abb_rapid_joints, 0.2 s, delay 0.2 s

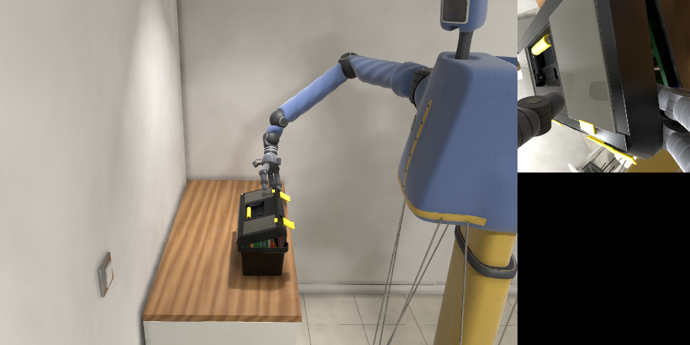R joints 93 66 -124 101 -31 37 -119, 660 -320 221, -7 76 -65, -35 -63 -70, 73, tips 0 -49 177, 15 46 178, -15 48 178. Torso joints 909. Base. Camera 475 1442 1061, 12 -91 -39, -99 -14 1
MoveAbsJ [92.6,65.5,-124.2,101.3,-30.9,37.3,-119.1], vmax, fine, tool0;
g_MoveTo 73.3;
Set_thumb [0.0,-49.1,176.6];
Set_index [15.2,45.9,177.7];
Set_middle [-15.2,47.6,178.5];
Set_torso [908.8];
Set_base [0.0,0.0,0.0];

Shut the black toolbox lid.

MoveAbsJ [91.2,64.9,-123.0,100.9,-34.1,36.9,-130.7], vmax, fine, tool0;
g_MoveTo 73.1;
Set_thumb [0.0,-49.4,176.7];
Set_index [15.2,47.4,178.1];
Set_middle [-15.2,45.6,177.5];
Set_torso [909.7];
